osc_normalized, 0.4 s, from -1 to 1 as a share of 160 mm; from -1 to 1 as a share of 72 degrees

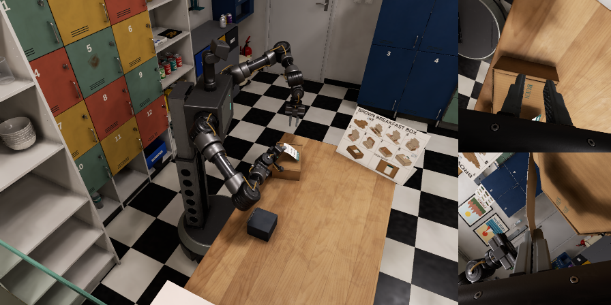R 458 -12 155, 44 87 -21, -42 -1 -91, 0. L 495 195 181, 0 -13 -99, 100 0 0, 26. Base. Camera 490 -1438 1305, -18 75 -64, 98 21 -3

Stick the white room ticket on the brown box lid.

[0.000, 0.001, -0.007, 0.000, 0.000, 0.000, 1.00, 0.030, -0.300, -0.020, 0.000, 0.000, 0.000, 0.52, 0.000, 0.000, 0.000]
